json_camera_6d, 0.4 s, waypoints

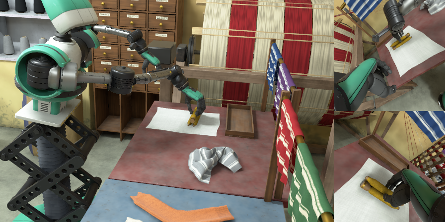R 137 4 1722, 1 93 38, 98 7 -20, 17, tips 15 28 124, 20 60 126, 4 61 125, -13 58 121, -28 56 110. L -82 -166 1823, -12 91 40, -98 -18 11, 36, tips 15 -21 124, 21 -72 125, 4 -72 125, -13 -73 122, -28 -75 110. Base. Camera 1513, 3 -92 -39
{"right": {"position": [0.137, 0.004, 1.722], "rotation": [0.213, -0.372, 0.903, 0.977, 0.069, -0.202], "gripper": 0.017, "thumb": [0.015, 0.028, 0.124], "index": [0.020, 0.060, 0.126], "middle": [0.004, 0.061, 0.125], "ring": [-0.013, 0.058, 0.121], "little": [-0.028, 0.056, 0.110]}, "left": {"position": [-0.082, -0.166, 1.823], "rotation": [-0.176, 0.375, -0.910, -0.977, -0.181, 0.115], "gripper": 0.036, "thumb": [0.015, -0.021, 0.124], "index": [0.021, -0.072, 0.125], "middle": [0.004, -0.072, 0.125], "ring": [-0.013, -0.073, 0.122], "little": [-0.028, -0.075, 0.110]}, "base": [0.000, 0.000, 0.000]}

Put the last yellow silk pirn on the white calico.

{"right": {"position": [0.136, 0.008, 1.725], "rotation": [0.250, -0.368, 0.895, 0.968, 0.087, -0.235], "gripper": 0.003, "thumb": [0.016, 0.046, 0.119], "index": [0.020, 0.049, 0.122], "middle": [0.004, 0.057, 0.124], "ring": [-0.013, 0.058, 0.121], "little": [-0.028, 0.057, 0.110]}, "left": {"position": [-0.082, -0.166, 1.823], "rotation": [-0.176, 0.375, -0.910, -0.977, -0.181, 0.115], "gripper": 0.036, "thumb": [0.014, -0.021, 0.124], "index": [0.021, -0.072, 0.125], "middle": [0.004, -0.072, 0.125], "ring": [-0.013, -0.073, 0.122], "little": [-0.028, -0.075, 0.109]}, "base": [0.000, 0.000, 0.000]}
